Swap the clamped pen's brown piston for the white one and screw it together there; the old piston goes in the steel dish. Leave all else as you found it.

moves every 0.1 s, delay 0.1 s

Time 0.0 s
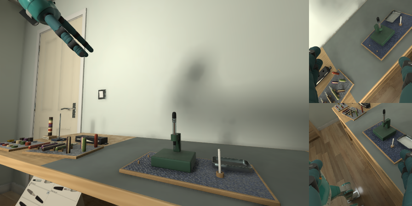C495 R553470271439552560577520561126t500425646i512574647m488574647e625503219 L452457339558561553533542416126t500575645i512426647m488426647e370474286 E529495

hold
R500497500e503493492 L500497500
R499490499e508479478 L499490499e504499509
R499482498501500499500e509465470 L499482498501500500500e506495513
R499476498e507458469 L499475498e505487511
R499470499e505455472 L499470498501500500500e505480509
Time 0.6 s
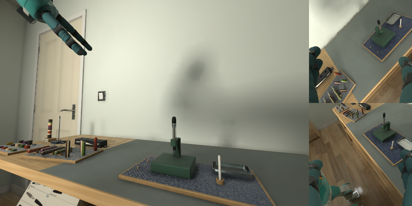C496 R556465271439552560577519561126t500425646i512574647m488574647e632492208 L455452339558560554533543416126t500575645i512426647m488426647e375473290 E529495

R499470499501500500500e502457476 L500470498e504477506
R499475499e499466480 L499475499e501478502
R500478499e497470482 L499478500e500479499
R500478500e496470482 L500478500500500499500e499479497
R500479500e495470482 L500479500e498478496
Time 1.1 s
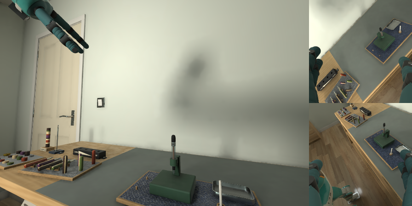C495 R551467265439552561577518561126t500425646i512574647m488574647e627491194 L450454333559560554534543416126t500575645i512426647m488426647e372479286 E529495

R500481500e494471481 L500482501e498478495
R501488502499500500500e493476481 L501488502499500501500e497479494
R501497503498500501500e494484484 L502497504e499487496
R502503503e497494491 L502503504499499501500e501497500
Re500500498
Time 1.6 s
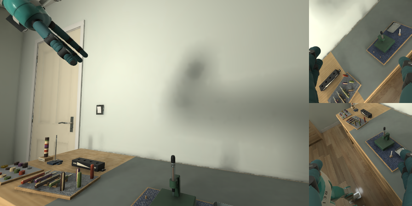C495 R550477265439552560577520561126t500425646i512574647m488574647e622493184 L449464333559561554533542416126t500575645i512426647m488426647e369485283 E529495

R500500501500500500500 L500500500500500500500
hold
hold
R500498499 E500524
hold
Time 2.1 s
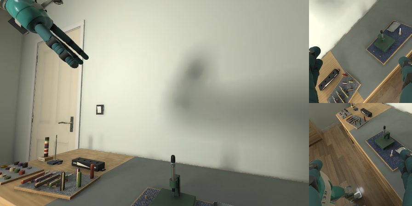C495 R550478266439552560577521561126t500425646i512574647m488574647e622493184 L449465333558561554533542416126t500575645i512426647m488426647e370485284 E529496

hold
hold
hold
hold
B503502503
B512506512
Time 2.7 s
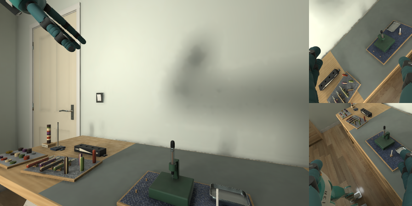C500 R550475266439552559576520561126t500425646i512574647m488574647e622491185 L448462334558561554534542416126t500575645i512426647m488426647e369483284 E529500

B521511520
B522512521
B513507512
hold
hold
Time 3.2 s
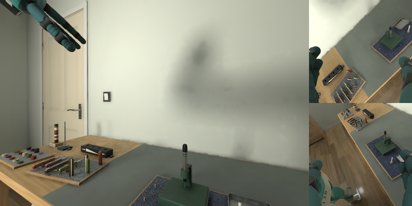C501 R551477269438552558576521562126t500425646i512574647m488574647e624492186 L449465335557562554535542416126t500575645i512426647m488426647e370484283 E529500

hold
hold
hold
hold
hold
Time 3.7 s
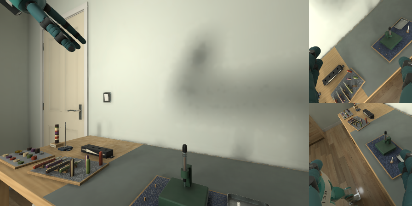C501 R551477268438552559576521562126t500425646i512574647m488574647e624492187 L449464334557561554535542416126t500575645i512426647m488426647e370484283 E529500

hold
hold
E499501
E486516
E462544
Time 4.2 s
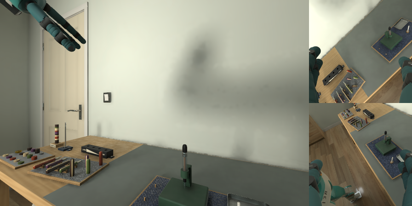C501 R551477268438552559576520562126t500425646i512574647m488574647e624492187 L449464334557561554535542416126t500575645i512426647m488426647e370484284 E529500

E438573
E425589
E431581
E454554
hold
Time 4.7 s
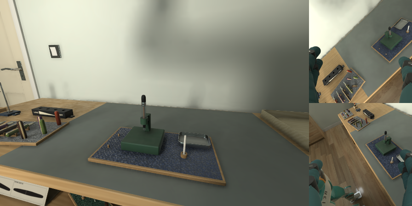C517 R539469283426552542558520579126t500425646i512574647m488574647e629484222 L423456322542561567554542427126t500575645i512426647m488426647e359476254 E511521

hold
hold
hold
hold
hold
R499505505503497496500t500504500i500496500m500496500 L504505504499502499500t500496500i500504500m500504500
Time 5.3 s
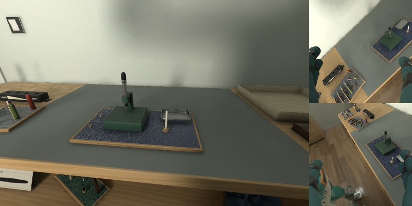C525 R533465284421552532548520585126t500425646i512574647m488574647e631481236 L414452309534561572563542435126t500575645i512426647m488426647e359473233 E508525

R497511512507494492500t500512500i500488500m500488500 L508510508498505498500t500488500i500512500m500512500
R494519523511489486500 L514518515496509497500t500488500i500512500m500512500
R492526530515485480500t500510499i500490499m500490499 L520525521495512497500t500490500i500511500m500511500
R491530534518482476500t500507499i500490499m500490499 L526530524493514498500t500493500i500511500m500511500
R491530534518482475500t500506500i500489500m500489500 L528530524493514499500t500494500i500511500m500511500
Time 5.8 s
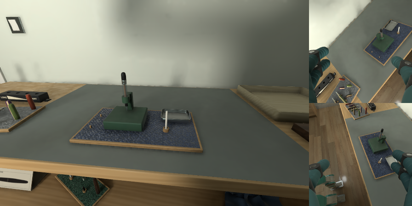C525 R530475295430565529532493594104t500439646i512560647m488560647e626481245 L421461316546564561554535423103t500561646i512440647m488440647e359472235 E508525

R493523527514486480500t500506500i500488500m500488500 L523523518494510500500t500495500i500511500m500511500
R495516518509491486500t500506500i500487500m500487500 L517516512496507501500t500494500i500511500m500511500e503474504
R496512513507493488500t500508500i500488500m500488500 L515512509497505501500t500493500i500511500m500511500e504470501
R496512513507493489500t500508500i500488500m500488500 L514512508497505501500t500492500i500511500m500511500e506470503
R496512514507493489500t500509500i500488500m500488500 L512511509497505502500t500491500i500512500m500512500e506479508
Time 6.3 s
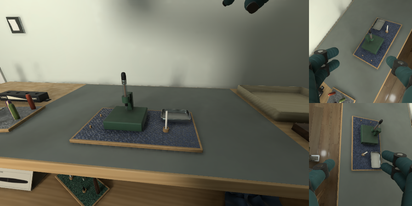C525 R527487307447579530502466594073t500450646i512540647m488540647e615478259 L433473324554570546539527412074t500551646i512459647m488459647e362455239 E508525

R496512514507493490500t500509500i500488500m500488500 L510511509497504502500t500491500i500512500m500512500
R496510513506493490500t500509500i500488500m500488500 L511511509497504502500t500491500i500505500m500505500
R496511512506493490500t500510500i500488500m500488500 L512512508497504503500t500491500i500506500m500506500
R496510512506494490500t500512500i500494500m500494500 L513511508497504503500t500489500
R496510512506494490500t500512500i500495500m500495500 L513511508497503503500t500496500i500501500m500501500
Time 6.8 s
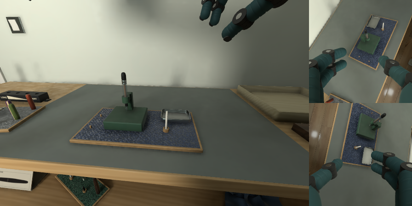C525 R526493314459585534483457588042t500464646i512523647m488523647e610477264 L439479328554575537531523408049t500537646i512470647m488470647e365460250 E508525

R494514516507491486500t500512500i500496500m500496500 L517515510495505505500t500486497i500512497m500512497
R490521524511487479500t500506500i500499500m500499500 L526521516492507509500t500495500i500501500m500501500
R488526531513484474500t500510497i500491497m500491497 L534527522491508513500t500485496i500510497m500510497
R488527532513484472500t500503500i500499500m500499500 L538528523490508516500t500501501i500496501m500496501
R490523527512487475500t500508498i500495499m500495499 L539528521490508518500e554499552
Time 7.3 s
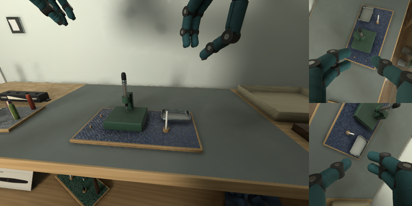C524 R521503327481589542449455573023t500478644i512517645m488517645e599474272 L451489336545587521517515403028t500524644i512478645m488478645e376468270 E508525

R492516518509491482500t500518494i500487496m500487496 L539528520491508521500
R495509510505495489500t500501500i500499500m500499500 L538528519492507522500
Rt500495503i500506502m500506502 L537528518493506522500
R500500501i500509503m500509503 L530528515496504520500
L520529509498503514500
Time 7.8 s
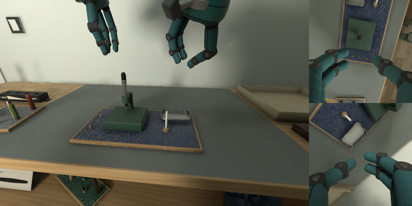C525 R519509334497587550431462562017t500482645i512516646m488516646e589472277 L471505346510600501501501400038t500528646i512473647m488473647e409467294 E508525

L510525505499502507500
R499500500500499500500t500499500 L503518502
R499500500 L501510500
R500501500500500500500
hold
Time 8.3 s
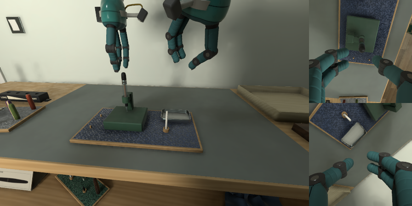C524 R519509334496587550431462561023t500480646i512519647m488519647e589472278 L474515348500600500498500400038t500528646i512473647m488473647e420469298 E508525

hold
hold
L501503500t500494500i500505500m500505500
L502507499
L503512498t500494500i500505500m500505500
L503515499t500494500i500505500m500505500
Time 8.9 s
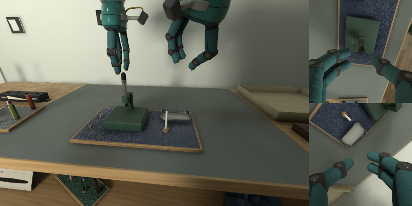C525 R519509334496587550431462561023t500479646i512519647m488519647e590472277 L476518347500600500498500400029t500523646i512477647m488477647e421471298 E508525

L502517500t500494500i500505500m500505500
L500516500t500494500i500505500m500505500
L500512500t500494500i500505500m500505500
L500508500t500494500i500505500m500505500
L500504500500498500500t500494500i500505500m500505500
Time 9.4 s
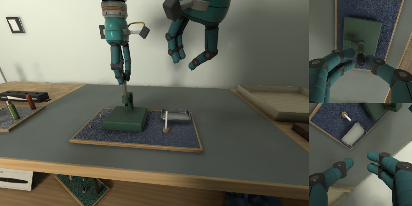C525 R519509334496586550431462561023t500479646i512519647m488519647e590472277 L476525347500600500498500400013t500514646i512484647m488484647e421474297 E508525

L500501500500496500500t500500499i500505500m500505500
R500500500 L500500500500494500500i500505500m500505500
L500500500500493500500i500501500m500505500
L500500499500489500500m500505500
L501500499500483500500m500505500
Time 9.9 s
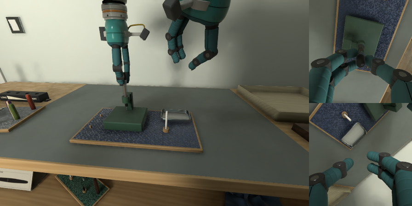C525 R519509334496587550431462561023t500479646i512519647m488519647e590472277 L476525347500600500508500400008t500515645i512487647m488490647e421475297 E508525

L501500499500473500500t500499500i500503499m500502499
L501500498500463500500t500495498i500507498m500503498
L501500498500453500500t500494498
L502500498500445500500m500502499
L503499499500442500500t500495498i500506498m500502499
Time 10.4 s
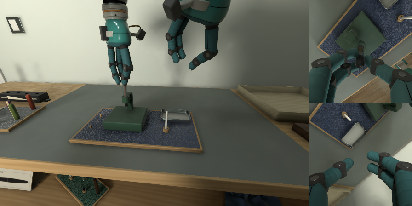C525 R519509334496587550431462561023t500479646i512519647m488519647e590472277 L477525346500600500568500426003t500513644i512489647m488495645e421475297 E508525

L503499499500441500500t500496499
L502500500500441499500e503507500
L502500500500441499500t500495498i500506498m500503499
L502500500499441500500t500493497i500506497m500505498
L503500501500441500500t500492496i500507497m500506497
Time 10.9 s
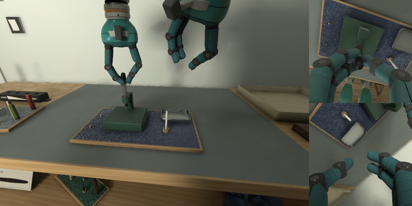C525 R519509334496586550431462561023t500479646i512519647m488519647e590472277 L478525346500600500597500526001t500512644i512491646m488495645e422478297 E508525

L503499501500441500500t500491496i500508496m500506497
L502499501500441499500t500490496i500510496m500506497
L502499502500442499500
L502499502500442500500
L502499503500441500500i500511496
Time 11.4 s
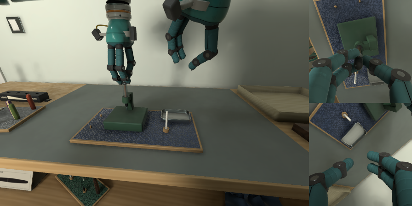C524 R519509334496587550431462561023t500479646i512519647m488519647e589472278 L478525348500600500522500597000t500510644i512490646m488497644e423479298 E508525

L502499503500441499500e502499501
L501499502500441499500
L500499503501441499500
L500499503501441500500
L500499502500441500500e500499500
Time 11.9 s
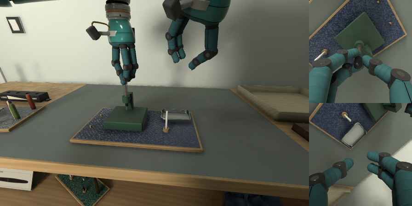C524 R519509334496586550431462561023t500479646i512519647m488519647e589472278 L477525349499600500417500556000t500510644i512490647m488498644e424480298 E508525

L500499502500441499500
L499499502501443499500i500512495m500503500e497498500
L499499502501452500500
L499499503501464500500
L499500503501480500500
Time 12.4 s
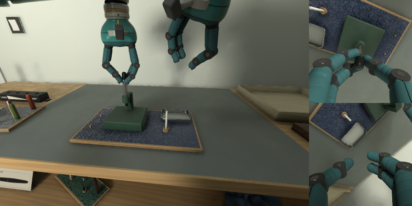C525 R519509334496586550431462561023t500479646i512519647m488519647e590472278 L477525348500600499405500468000t500511644i512490647m488499644e424480298 E508525

hold
hold
hold
L500500501500500500500
hold
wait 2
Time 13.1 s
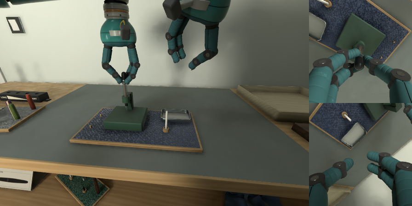C525 R519509334496586550431462561023t500479646i512519647m488519647e590472277 L477525348500600499408499462000t500511644i512491647m488499644e424481298 E508525

L500500500500500500500
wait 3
L500500502501501500500t500493497i500508496m500501499
L500500504501502500500t500498499i500502499
L500499504501503500500t500501500i500499500m500499500
L500499503500507500500t500502500i500498500m500497500
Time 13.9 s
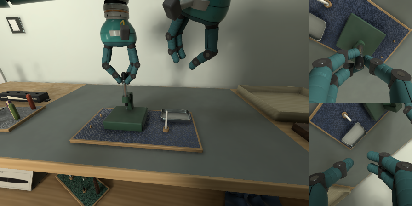C525 R519509334496586550431462561023t500479646i512519647m488519647e590472278 L477525348500600500407500464000t500512645i512490647m488499644e424481298 E508525

L500500503500518500500t500503500i500497500m500495501
L501500502500531500500t500504500i500496500m500493501
L502500501500545500500t500507500i500494500m500487502
L502500500500555500500t500505500i500494499m500488501
L503500499500559500500t500502500i500497499m500491501
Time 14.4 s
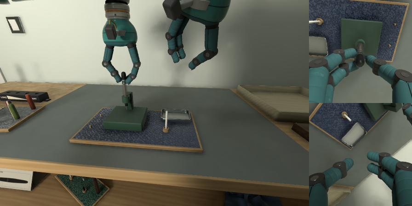C525 R519509334496586550431462561023t500479646i512519647m488519647e590472277 L477525349500600500402500518014t500518645i512484647m488489646e424479298 E508525

L502500499500560500500i500499500m500495501
L502500499500561500500
L501500498501561500500
L501500498501560500500
L500500498500560500500
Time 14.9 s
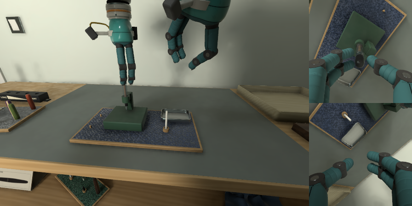C525 R519509334496586550431462561023t500479646i512519647m488519647e590472277 L478525348500600500472500596020t500519645i512482647m488483647e423476298 E508525

L500500498500561501500
L500500499500561501500
L500500499500560500500
L500500499500560500500
L499500499500560500500
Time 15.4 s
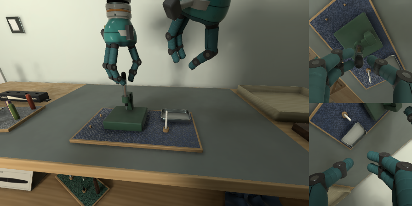C525 R519509334496587550431462561023t500479646i512519647m488519647e590472277 L478525347500600500574500567020t500519645i512482647m488483647e423474298 E508525

L499500499500560500500
L499499499500561500500
L500500499500561500500
L500500499500560500500
L499500499500560500500
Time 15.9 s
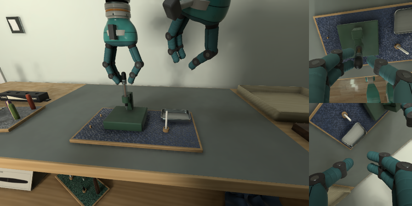C525 R519509334496586550431462561023t500479646i512519647m488519647e590472277 L478525347500600500593500463020t500519645i512482647m488483647e422473298 E508525

L499500500500560500500
L499500500500560500500
L499500500500561500500
L498500500501559500500
L498500500501549500500
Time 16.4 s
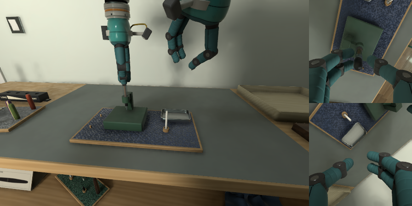C525 R519509334496587550431462561023t500479646i512519647m488519647e590472277 L477525347500600500497500400020t500519645i512482647m488483647e421471298 E508525

L499500500500537500500
L500500500500521500500
hold
hold
L500500500500498500500t500497500i500504500m500504500
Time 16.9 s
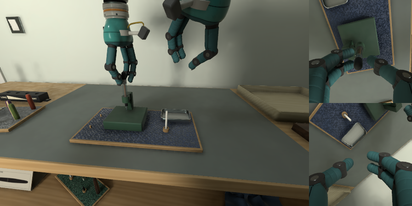C525 R519509334496586550431462561023t500479646i512519647m488519647e590472277 L477525347500600500463500407020t500519645i512482647m488483647e420471298 E508525

L500500500500496500500t500496500i500505500m500505500
L501500500500494500500i500505500m500505500
L501500500500493500500t500496501i500505500m500505500
L500500500500489500500t500496501i500505500m500505500
L500500500500483500500t500496500i500505500m500505500
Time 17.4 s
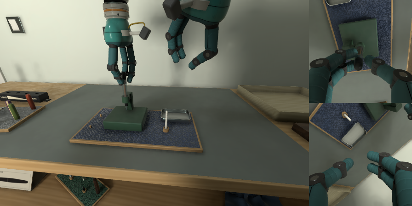C525 R519509334496586550431462561023t500479646i512519647m488519647e590472277 L477525347500600500472500404009t500515645i512488647m488488647e420471298 E508525

L501500499499473500500t500494500i500505500m500500499
L501500499499463500500t500499500i500501500m500502500e503505500
L501500500500453500500t500497498i500503498m500505498
L501500501500446500500t500494497i500505497m500509497
L502500501500443500500m500507497
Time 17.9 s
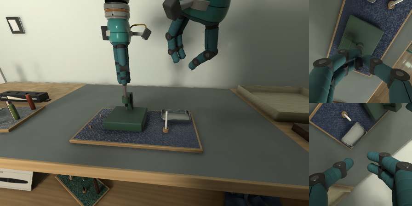C525 R519509334496586550431462561023t500479646i512519647m488519647e590472277 L478525347500600500536500407004t500512646i512491647m488490647e421472298 E508525

L502500501500442500500t500493497m500507497
L501500501500442500500t500492496
L501499501500442500500i500505498m500507497
L500499502500442500500
L500499502500442500500
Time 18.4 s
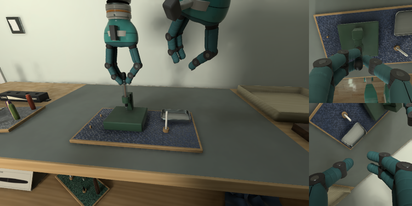C525 R519509334496587550431462561023t500479646i512519647m488519647e590472277 L478525347500600500599500487002t500511645i512492646m488491647e423473298 E508525

L500499502500442500500
L499499502500442499500
L499499501501442500500
L499499501500442500500
L499499501500442500500e500506500
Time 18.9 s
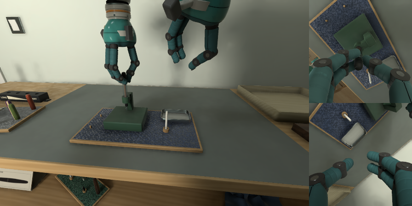C525 R519509334496586550431462561023t500479646i512519647m488519647e590472277 L478525348500600500550500587002t500510645i512492646m488491647e423474298 E508525

L498499501500442500500
L498499500500442500500
L499499500500442500500
L499499500500441500500
L499499499500441500500
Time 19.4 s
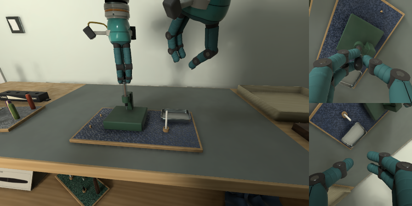C525 R519509334496586550431462561023t500479646i512519647m488519647e590472278 L477524348500600500457500590002t500510645i512492646m488491646e423476298 E508525

L499499499500442499500
L499499499500442499500
L500499498500442500500
L500499498500444500500
L500499499500453500500
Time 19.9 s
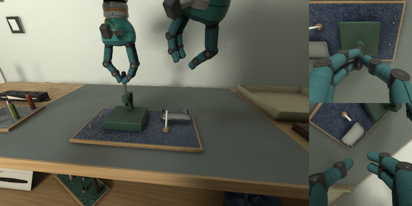C525 R519509334496586550431462561023t500479646i512519647m488519647e590472278 L477524347500600500400500505002t500510645i512492646m488491646e422478298 E508525

L500500499500464500500
L500500500500480500500t500494498i500504499m500506498
L500499500t500495498i500503499m500505498
R500500500 Le502503500
hold
